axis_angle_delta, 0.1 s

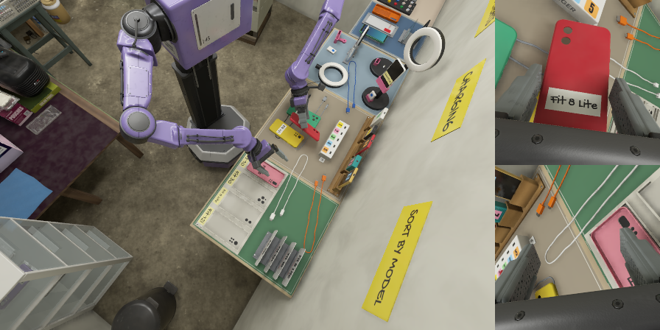R 599 -105 110, 68 34 -65, -10 -83 -54, 91. L 533 142 109, 67 -15 -73, 39 -76 51, 77. Base. Camera 716 -419 978, -21 25 -95, 66 75 5

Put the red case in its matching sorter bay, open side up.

right position: 0.6 0.6 2.0; rotation: 0.80 0.43 -0.42 21.5; gripper: 9.4
left position: 3.6 -4.9 1.4; rotation: -0.94 0.24 0.25 22.4; gripper: 7.3
base: 0.0 0.0 0.0
